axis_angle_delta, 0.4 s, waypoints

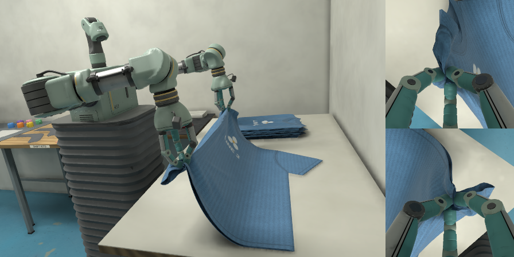R 553 -420 209, 14 1 -99, -99 -3 -14, 5, tips 0 -4 146, 10 8 147, -12 8 145. L 537 148 211, 14 0 -99, 99 3 14, 6, tips 0 3 147, 4 -14 148, -14 -7 141. Base. Camera 823 -1019 471, -35 90 -27, 94 33 -12

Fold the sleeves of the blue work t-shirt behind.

right position: 3.0 -0.1 3.9; rotation: -0.05 -0.93 -0.37 2.3; gripper: 2.2; thumb: 0.0 2.4 -1.6; index: -3.0 -2.0 -2.4; middle: 2.5 -1.5 -1.9
left position: 3.3 0.1 3.7; rotation: 0.05 -0.99 -0.11 2.5; gripper: 2.0; thumb: 0.0 -2.5 -1.8; index: -3.0 2.8 -2.8; middle: 1.5 0.7 -0.9
